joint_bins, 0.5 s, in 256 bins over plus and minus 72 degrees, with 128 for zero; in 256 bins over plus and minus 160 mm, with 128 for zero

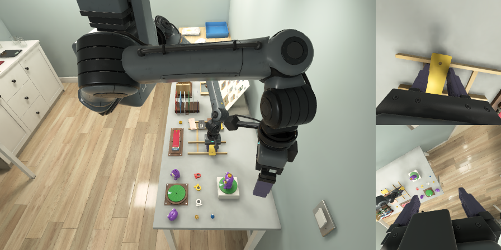R joints 142 32 -144 76 -83 45 116, 541 -374 659, 0 0 -100, 0 -100 0, 94. L joints 43 27 -97 78 -50 -34 -125, 336 144 25, 0 1 -100, -97 -25 0, 42. Torso joints 742. Base. Camera 468 -675 1109, -23 66 -72, 96 28 -5

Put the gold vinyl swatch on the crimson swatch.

128 128 128 128 128 128 128 255 129 132 132 137 122 124 139 102 128 128 128 128
